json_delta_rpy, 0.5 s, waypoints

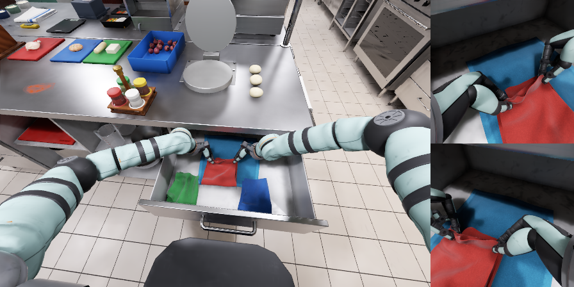R 511 -33 701, -32 58 -75, 91 -2 -41, 0, tips 12 32 106, 14 43 105, 5 38 53. L 501 64 701, -36 -52 -78, -91 2 41, 0, tips 13 -31 105, 14 -43 105, 6 -38 53. Base. Head 6 46. Camera 155 8 1327, 57 7 -82, 10 -100 -2

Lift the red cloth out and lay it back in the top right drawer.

{"right": {"grip": 0.24, "thumb": {"thumb_x": 0.6, "thumb_y": -14.4, "thumb_z": -1.4}, "index": {"index_x": -1.2, "index_y": 18.1, "index_z": -0.2}, "middle": {"middle_x": 0.0, "middle_y": -2.1, "middle_z": 8.4}}, "left": {"position": {"x": 1.0, "y": 0.2, "z": 0.3}, "grip": 0.24, "thumb": {"thumb_x": 0.0, "thumb_y": 14.1, "thumb_z": -0.1}, "index": {"index_x": -1.6, "index_y": -18.0, "index_z": -0.2}, "middle": {"middle_x": 0.0, "middle_y": 1.4, "middle_z": 8.2}}, "base": {"forward": 0.1, "left": 0.0, "turn_left": 0.0}, "head": {"pan": 0.1, "tilt": 0.0}}
